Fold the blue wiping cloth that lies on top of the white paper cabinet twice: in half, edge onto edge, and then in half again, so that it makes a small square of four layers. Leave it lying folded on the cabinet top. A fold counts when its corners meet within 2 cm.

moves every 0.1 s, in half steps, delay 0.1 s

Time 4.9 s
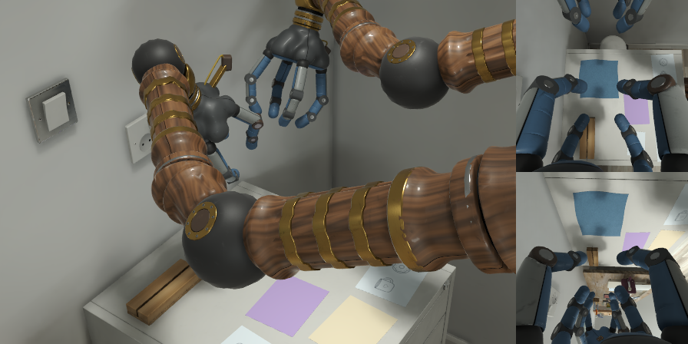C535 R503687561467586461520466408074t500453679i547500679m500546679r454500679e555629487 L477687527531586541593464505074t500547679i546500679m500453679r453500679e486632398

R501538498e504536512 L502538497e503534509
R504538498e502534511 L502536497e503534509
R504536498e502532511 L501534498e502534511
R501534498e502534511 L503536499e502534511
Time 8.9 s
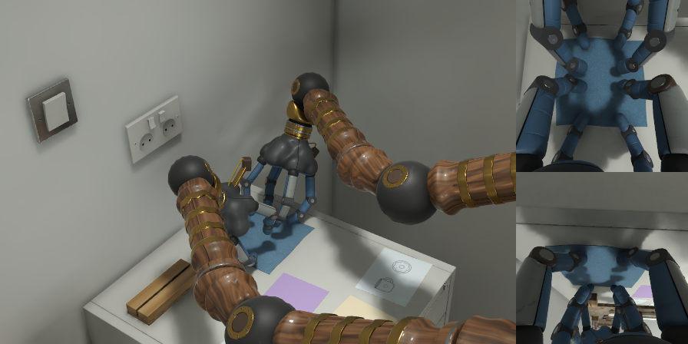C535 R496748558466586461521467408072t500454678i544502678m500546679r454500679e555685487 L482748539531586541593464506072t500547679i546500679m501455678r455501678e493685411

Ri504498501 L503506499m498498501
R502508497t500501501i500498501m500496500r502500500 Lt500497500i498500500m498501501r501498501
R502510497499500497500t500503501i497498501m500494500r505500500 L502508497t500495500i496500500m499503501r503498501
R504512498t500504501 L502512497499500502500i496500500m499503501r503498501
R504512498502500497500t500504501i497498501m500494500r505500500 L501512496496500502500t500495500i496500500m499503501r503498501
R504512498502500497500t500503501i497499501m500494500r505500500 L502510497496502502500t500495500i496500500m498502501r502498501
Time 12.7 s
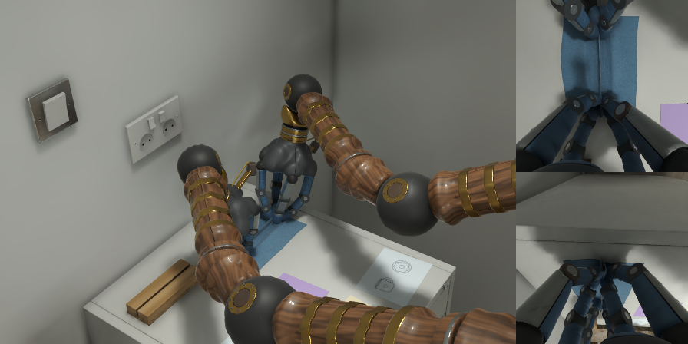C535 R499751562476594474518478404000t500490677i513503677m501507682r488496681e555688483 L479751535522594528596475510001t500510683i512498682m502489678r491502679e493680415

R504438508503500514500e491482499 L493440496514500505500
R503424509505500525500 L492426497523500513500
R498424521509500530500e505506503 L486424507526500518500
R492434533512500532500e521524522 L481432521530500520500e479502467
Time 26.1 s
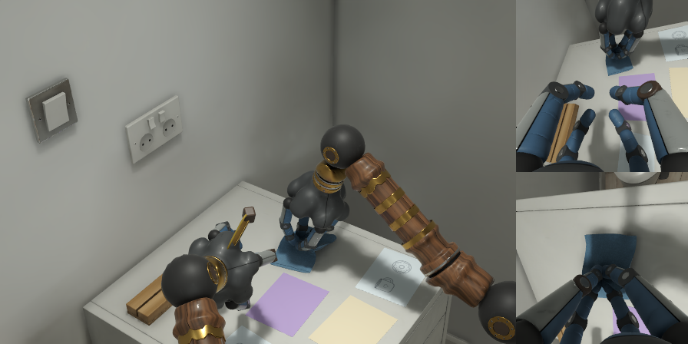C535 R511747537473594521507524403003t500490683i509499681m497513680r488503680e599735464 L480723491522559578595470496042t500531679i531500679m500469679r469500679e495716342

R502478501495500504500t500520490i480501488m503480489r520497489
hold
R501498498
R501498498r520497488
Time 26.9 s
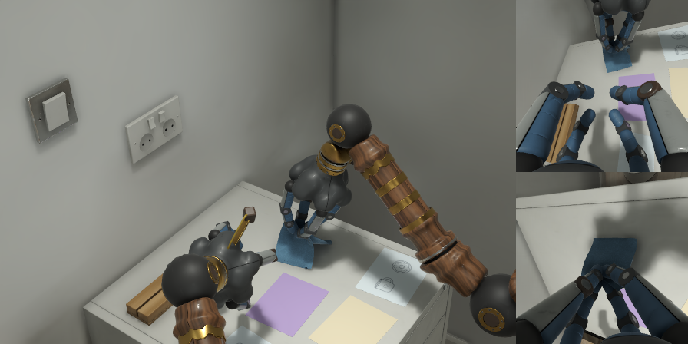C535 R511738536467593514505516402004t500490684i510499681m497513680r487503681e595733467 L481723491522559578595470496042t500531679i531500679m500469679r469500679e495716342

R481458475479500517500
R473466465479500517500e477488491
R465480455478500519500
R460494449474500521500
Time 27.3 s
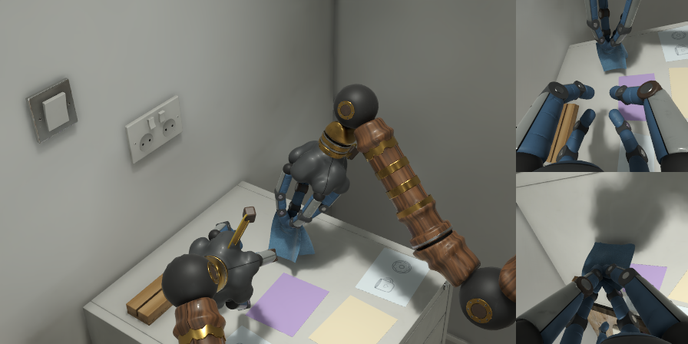C535 R506729530456590500504502400004t500490684i510499681m497513680r487503681e590730467 L481723491522559578595470496042t500531679i531500679m500469679r469500679e495716342

R469502457478500519500t500522489i477501486m503478487r522497487
R487502479488500511500t500525487i474501483m503475485r525497485
Rt500524487i475501484m503476485r524497485
R502498501t500521490i478500487m503479488r521497488
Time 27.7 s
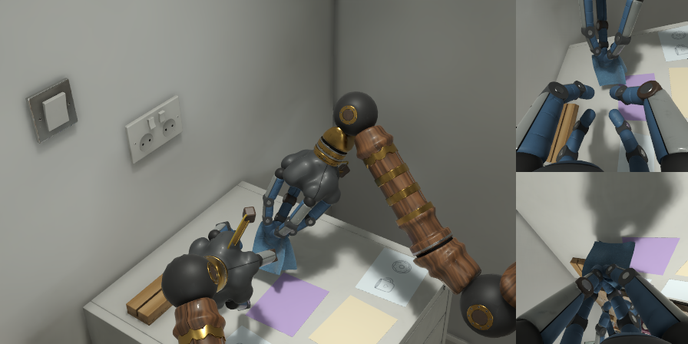C535 R499729521445583487504487401004t500490683i510500681m497514680r488503680e590731464 L481723491522559578595470496042t500531679i531500679m500469679r469500679e495716342

Ri479500487r520497488
hold
hold
hold
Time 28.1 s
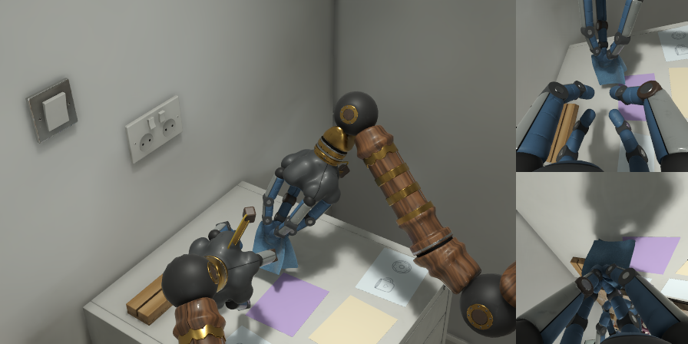C535 R499729521445583487505487401004t500490684i510499681m497514680r487503680e590730464 L481723491522559578595470496042t500531679i531500679m500469679r469500679e495716342

hold
hold
hold
hold
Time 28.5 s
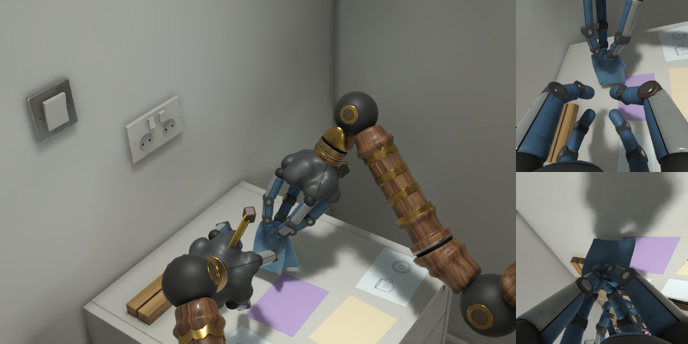C535 R499728521445583487505487401004t500490683i510499681m497514680r487503680e590730464 L481723491522559578595470496042t500531679i531500679m500469679r469500679e495716342

hold
hold
hold
hold
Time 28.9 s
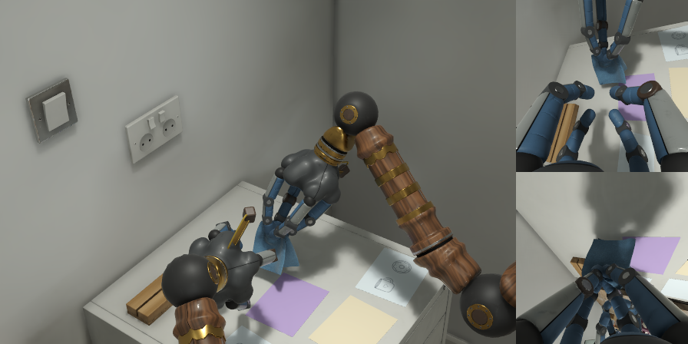C535 R499729521445583487505487401004t500490683i510499681m497514680r487503680e590730464 L481723491522559578595470496042t500531679i531500679m500469679r469500679e495716342

R503508499489498509500
R503516502478498519500
R513522516475500522500t500522489i477501486m503478487r522497487
R524524528477500520500t500525487i474501483m503475484r525497484
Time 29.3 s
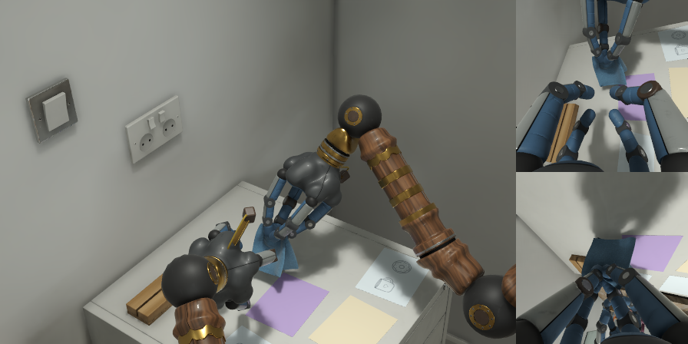C535 R498730521440578480507480402004t500490683i510499681m497514680r487503680e592732464 L481723491522559578595470496042t500531679i531500679m500469679r469500679e495716342

R535520538484500513500t500527485i471500480m503471482r528497482e511504512
R540518544494500505500t500525486i473500481m503473483r526496483
R541518547503500499500t500520490i479500487m503480488r520496488
R541522547506500495500
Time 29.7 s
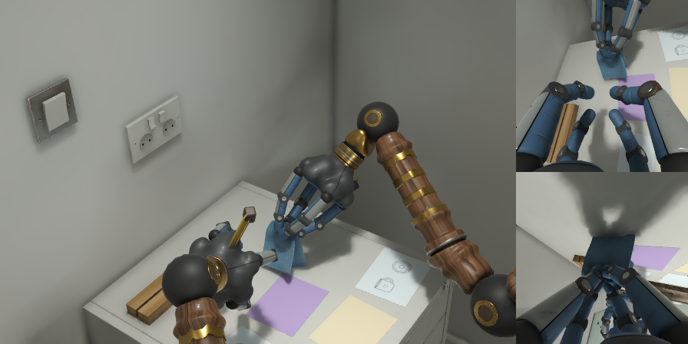C535 R504735529433568471509469405003t500491683i510500681m497514680r488504680e596733467 L481723491522559578595470496042t500531679i531500679m500469679r469500679e495716342

R540526549507500493500
R541528550509500494500
R544532549509500494500
R544534549506502495500e505498518
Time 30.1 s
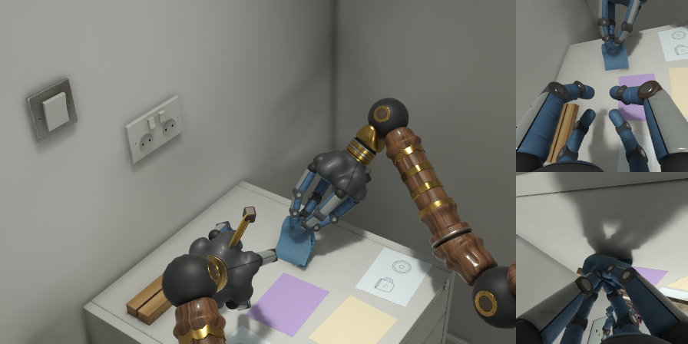C535 R513741540436572475509474404004t500490684i510499681m497513680r487503680e598733472 L481723491522559578595470496042t500531679i531500679m500469679r469500679e495716342

R541528547e502494518
R534522542t500522489i477501486m503478487r522497487e503494521
R522512525t500521489i479501487m503480488r520497488
hold
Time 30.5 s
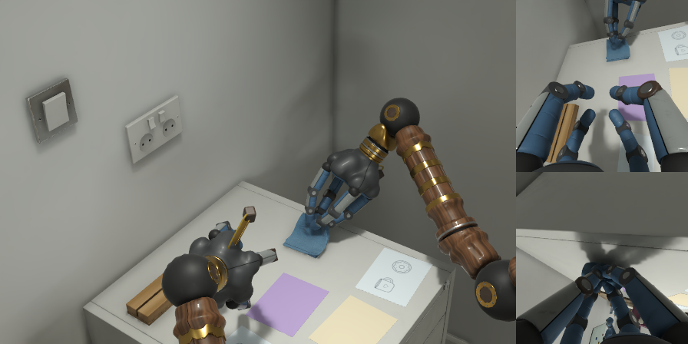C535 R522747550437574477507476403004t500490683i510499681m497513680r488503680e600733475 L481723491522559578595470496042t500531679i531500679m500469679r469500679e495716342

R501498498503500499500
hold
Rt500520490m503480489
R503496499t500511494i489501491m503489492r511497492
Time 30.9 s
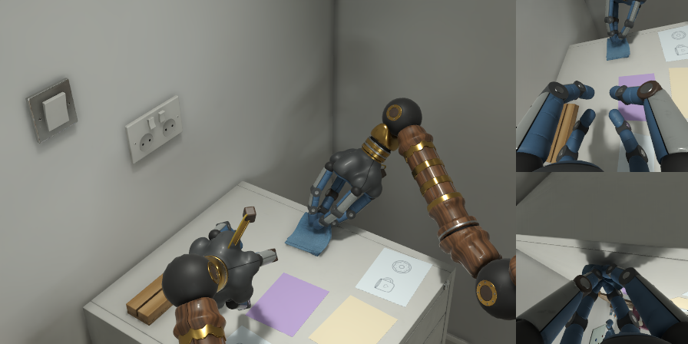C535 R523748551437575477507477403004t500490683i510499681m497514680r488503680e600733476 L481723491522559578595470496042t500531679i531500679m500469679r469500679e495716342

R503492499t500492497i508501497m503506497r494497497
R504490501t500480495i519501499m503520501r482497499
R504492501t500478496i523500501m502519500r480497500
R505492503t500483498i517500500
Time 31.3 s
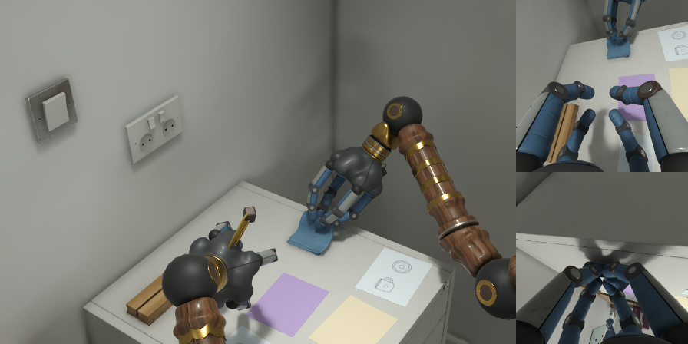C535 R523747551437575478507477403017t500483681i517500678m500519678r482501678e600733476 L481723491522559578595470496042t500531679i531500679m500469679r469500679e495716342

R505492503t500494499i507500499m500504499r494500500
R505492503t500499500i501500499r499500500
R505492503t500501500
R505494506
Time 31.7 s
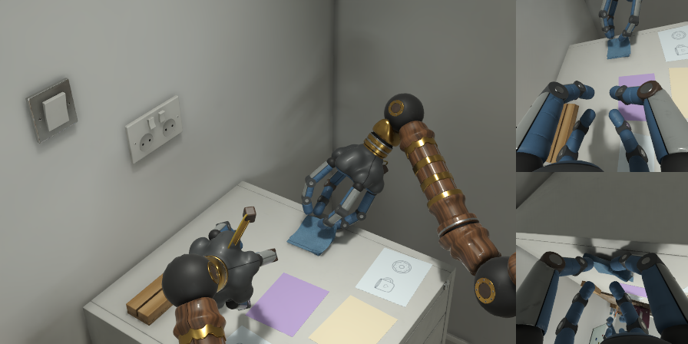C535 R524746552437575477507477403045t500467678i532500678m500532679r468500679e600732477 L481723491522559578595470496042t500531679i531500679m500469679r469500679e495716342

R507494507
R510494507
R510492507
R510488510
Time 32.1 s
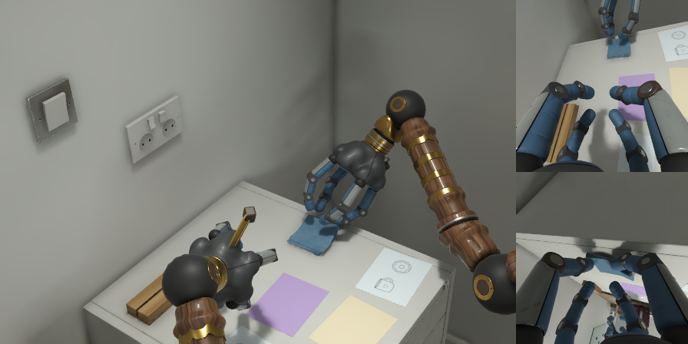C535 R525745554437575478507477403045t500468679i532500678m500532679r468500679e600732478 L481723491522559578595470496042t500531679i531500679m500469679r469500679e495716342

R511482512
R513470513e497490522
R513458513501500498500e517494538
R510448510506500495500e536498546
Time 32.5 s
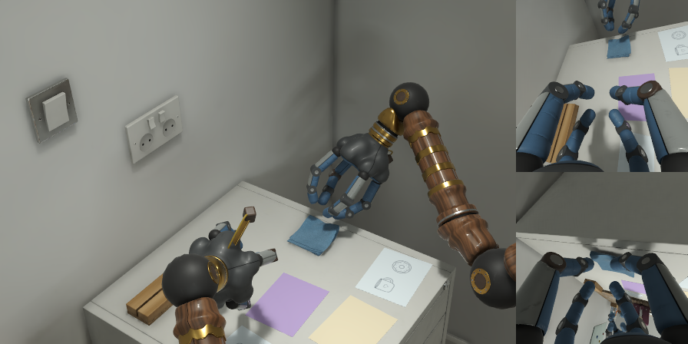C535 R527741556437575478507477403045t500468679i532500678m500532679r468500679e599730481 L481723491522559578595470496042t500531679i531500679m500469679r469500679e495716342

R507444504510500492500e543498551
R501444498513500492500e542494552
R497452493515500488500e536492546
R492458487517500485500e528488541
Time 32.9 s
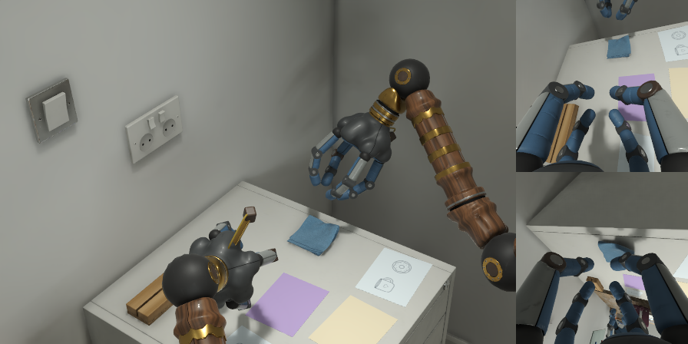C535 R528729558442580483506483402045t500468679i532500678m500532679r468500679e608730491 L481723491522559578595470496042t500531679i531500679m500469679r469500679e495716342

R487460484520500485500e526484544
R488462482520498485500e527480550
R490464483520498485500e530476556
R490464486519500486500e527470560
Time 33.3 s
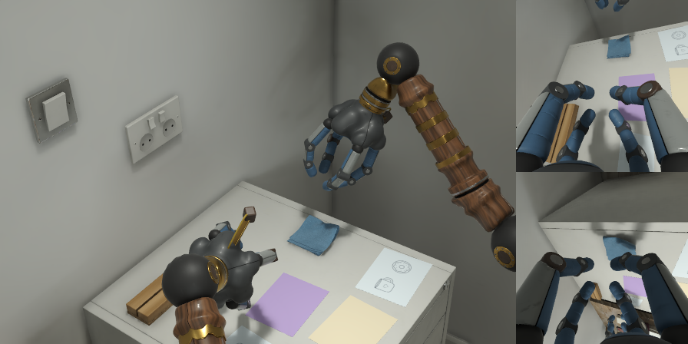C535 R526721556453588496504498400045t500468679i532500678m500532679r468500679e614727501 L481723491522559578595470496042t500531679i531500679m500469679r469500679e495716342

R495478489511500491500e518476541
hold
R499498497
hold
